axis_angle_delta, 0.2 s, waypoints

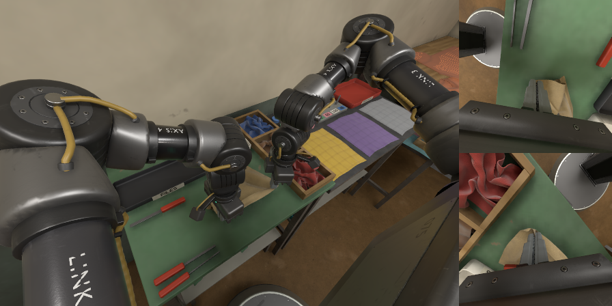R 397 -186 62, 0 0 -100, -81 58 0, 2. L 406 11 63, 0 0 -100, 100 -3 0, 2. Base. Camera 198 175 615, 52 -43 -74, -60 -80 5

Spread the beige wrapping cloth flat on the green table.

right position: -1.6 0.0 -1.0; rotation: -0.01 0.03 1.00 1.2; gripper: 0.1
left position: -1.6 0.1 -1.0; rotation: 0.67 0.37 -0.65 0.1; gripper: 0.3
base: 0.0 0.0 0.0
